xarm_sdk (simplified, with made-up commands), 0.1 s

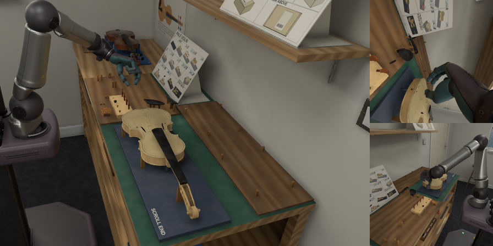R 476 85 189, 13 -67 -73, 99 8 10, 20, tips 15 29 124, 24 64 125, 6 64 125, -10 40 66, -22 39 59. Base. Camera 169 -1175 775, 36 78 -52, 92 -37 8
arm.set_servo_cartesian([476.1, 84.8, 189.4, 172.4, 42.8, 89.6])
arm.set_gripper_position(174)
arm.move_thumb(15.2, 29.2, 124.2)
arm.move_index(23.7, 64.1, 125.3)
arm.move_middle(6.4, 63.7, 124.8)
arm.move_ring(-9.8, 40.2, 66.2)
arm.move_little(-21.7, 39.2, 59.5)
base.move(0.0, 0.0, 0.0)

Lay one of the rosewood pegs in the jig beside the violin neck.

arm.set_servo_cartesian([473.1, 136.7, 150.6, 174.2, 47.9, 90.4])
arm.set_gripper_position(175)
arm.move_thumb(15.4, 29.1, 124.3)
arm.move_index(23.7, 64.3, 125.3)
arm.move_middle(6.3, 63.9, 124.9)
arm.move_ring(-9.9, 40.5, 66.2)
arm.move_little(-21.5, 39.4, 59.9)
base.move(0.0, -0.1, 0.0)
